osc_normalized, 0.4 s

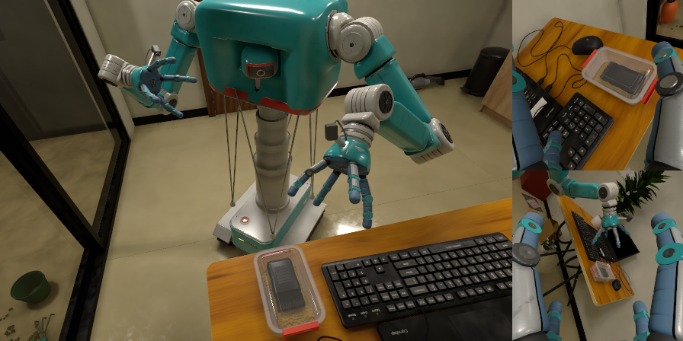R 364 -72 249, -11 99 -7, 99 11 9, 126, tips 0 -73 123, 72 0 123, 0 72 123, -72 0 123. L 470 398 176, 84 5 -54, 27 -90 34, 126, tips 0 73 123, 96 0 109, 0 -73 123, -96 0 109. Camera 804 476 565, -60 -43 -67, -54 84 -4

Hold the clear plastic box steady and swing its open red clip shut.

[0.000, 0.000, 0.000, 0.000, 0.000, 0.000, -1.00, 0.000, 0.000, 0.000, 0.000, 0.000, 0.000, 0.000, 0.000, 0.000, 0.000, 0.000, 0.000, 0.403, -0.179, -0.134, -0.113, 0.328, 0.408, -1.00, 0.000, 0.000, 0.000, 0.000, 0.000, 0.000, 0.000, 0.000, 0.000, 0.000, 0.000, 0.000]
